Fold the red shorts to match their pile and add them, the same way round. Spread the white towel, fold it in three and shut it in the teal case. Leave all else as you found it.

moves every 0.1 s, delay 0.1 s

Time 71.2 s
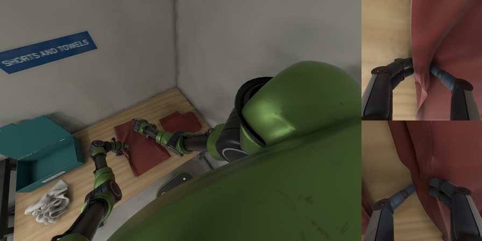C560 R441737348491599495417490445022t500481643i512520645m488520645e499644299 L390737316505600503585495552025t500522643i512479645m488479645e423648243 E465560

R499499498t500514495i500486496m500487496 L504499500i500516495m500516495
R499499498t500506499m500493498 L504499500t500488496i500511497m500513496
R500499498t500501502i500494499m500496500 L504499501t500490497i500509498m500511497
R499499498t500500502i500496500m500497500 L504500501t500487495i500511496m500513495
R499499498t500498503i500498501m500498501 L504500501m500513495
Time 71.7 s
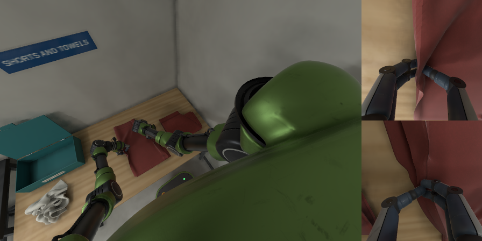C560 R440737347491599495417490445000t500499638i512506642m488505642e498644299 L392737316504600503585495552000t500508639i512491642m488490643e424648243 E465560

R498499498t500501501i500496500m500496500 L504500501t500484493i500514495m500515494
R498499498 L504500501t500484492i500515494m500516493
R498499498t500492505i500505503m500505503 L504500501t500483492m500517493
R499499498t500497503i500501501m500501501 L504500501t500483491i500516493m500518492
R499499498t500496504i500500502m500500502 L505500502
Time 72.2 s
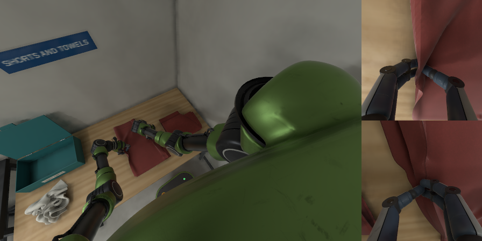C560 R439737347491599495417490445000t500496641i512506644m488505644e497644299 L393737317504600503585495553000t500507640i512491643m488490644e424648243 E465560

R499500497t500500503m500499502 Li500517493
R499500498t500501502i500498502m500499502 L504500501
Rt500503501i500497501m500497501 Lt500482491
Rt500504500i500496500m500496500 Lt500482490
Rt500502499i500499499m500499499 Li500517492
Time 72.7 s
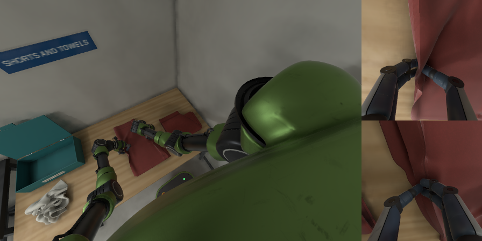C560 R438736346491599495417490445000t500494646i512505647m488505647e497643299 L394737318504600503585495552000t500507640i512491644m488490645e424648243 E465560

Rt500513493i500490495m500490495 Lm500519491
Rt500523486i500482490m500482490
Rt500528481i500477487m500477487
R501500499 L502500500
Rt500523484
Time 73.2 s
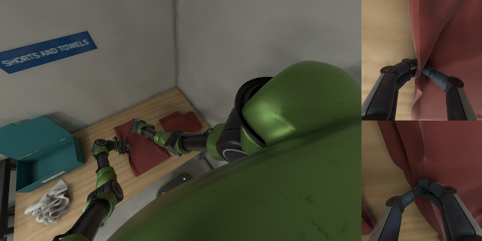C560 R438736346491599495417490445000t500501642i512501645m488500645e497643299 L394737318504600503585495552000t500507641i512491644m488490645e425648243 E465560

Ri500481489
hold
R501498500t500518488i500484491m500484491
R501495500t500508496i500492496m500493496
R501492499t500489502i500509501m500510501
R501489499t500485503i500512502m500513502
R502490499i500512502
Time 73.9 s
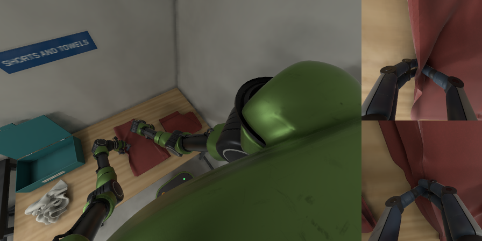C560 R438735346491599495417490445000t500498642i512503645m488503645e497644299 L394737318504600503585495552000t500507641i512491644m488490645e425648243 E465560

R502492500500500499500t500487503i500511502m500511502
R502495501t500492501i500508500m500508500
R501497502t500492501i500507500m500507500
R502499502t500493500i500508500m500507500
R502500502t500494500m500506500
